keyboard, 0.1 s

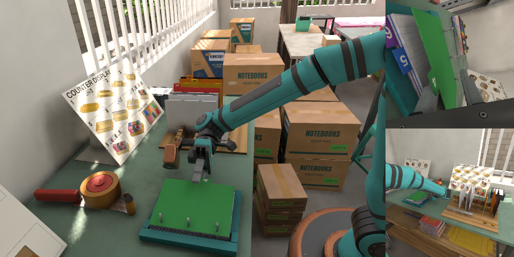R -13 486 523, -22 24 -95, -6 -97 -24, 35. Base. Camera 1369, -3 51 86, 100 5 0

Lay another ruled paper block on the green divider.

> d1 w6 i2
